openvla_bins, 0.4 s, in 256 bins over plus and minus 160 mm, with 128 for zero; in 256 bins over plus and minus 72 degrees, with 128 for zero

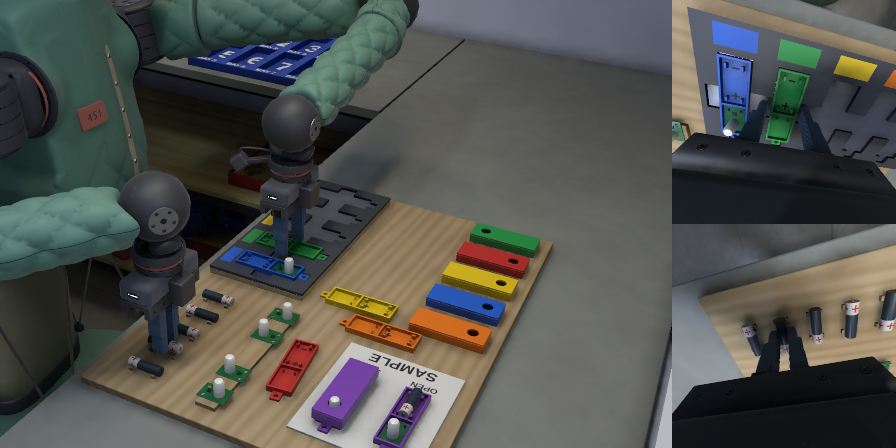R -234 157 1151, -4 86 50, 44 -44 79, 13. L -76 27 1377, -4 86 51, 44 -44 78, 44. Camera 1579, 4 -86 -50

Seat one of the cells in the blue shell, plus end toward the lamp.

138 94 127 128 128 128 18 140 115 105 127 161 148 96
